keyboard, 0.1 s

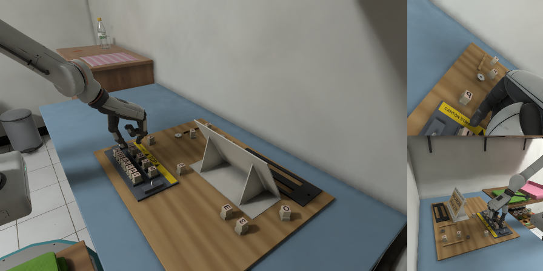R -255 446 738, 0 100 1, 81 0 58, 15, tips 22 41 177, 22 93 178, 9 61 104, -14 57 94, -30 55 84. Base. Camera 511, 0 49 87, 100 0 0

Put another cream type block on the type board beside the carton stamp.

> d13 r4 w9 z11
